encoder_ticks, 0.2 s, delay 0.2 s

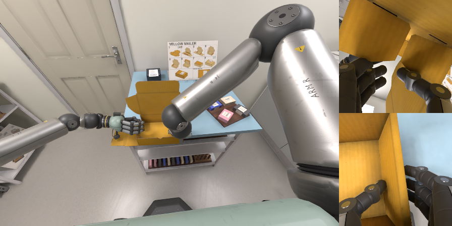R joints 117 8 -125 129 -71 -19 -59, 470 -99 34, 49 -14 -86, -10 -99 11, 25, tips 0 -23 144, 23 20 146, 0 20 146, -23 20 146. L joints 62 61 -82 100 -23 44 -17, 511 104 74, -1 -97 -23, 93 8 -36, 15, tips 0 11 140, 23 -24 147, 0 -22 146, -23 -22 146. Torso joints 684. Base. Head -6 47. Camera 130 -6 550, 68 -7 -73, -10 -99 0
3384,2141,631,3518,1242,1829,1375,25,0,-23,144,23,20,146,0,20,146,-23,20,146,2751,2747,1114,3188,1787,2554,1852,15,0,11,140,23,-24,147,0,-22,146,-23,-22,146,684,0,0,2048,1982,2582

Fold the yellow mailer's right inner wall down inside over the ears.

3383,2249,619,3567,1314,1758,1281,12,0,-19,143,23,20,146,0,20,146,-23,20,146,2744,2745,1109,3179,1791,2549,1843,27,0,23,144,23,-22,146,0,-22,146,-23,-21,146,683,0,0,2048,1982,2582
